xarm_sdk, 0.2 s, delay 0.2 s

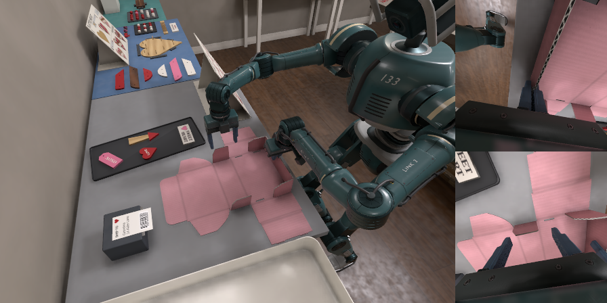R 556 -129 99, -1 3 -100, -100 -5 1, 81. L 383 -44 49, 3 -35 -94, 100 5 1, 3. Base. Camera 695 557 756, -15 -69 -71, -96 27 -5
right.set_servo_cartesian([556.0, -128.6, 98.8, 179.5, 1.9, -87.2])
right.set_gripper_position(625)
left.set_servo_cartesian([382.7, -44.1, 48.8, 179.4, 20.6, 92.8])
left.set_gripper_position(20)
base.move(0.0, 0.0, 0.0)

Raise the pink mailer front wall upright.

right.set_servo_cartesian([568.4, -133.6, 50.7, 179.9, 0.3, -87.4])
left.set_servo_cartesian([382.8, -43.4, 45.4, 179.9, 20.4, 93.6])
left.set_gripper_position(0)
base.move(0.1, 0.0, 0.0)
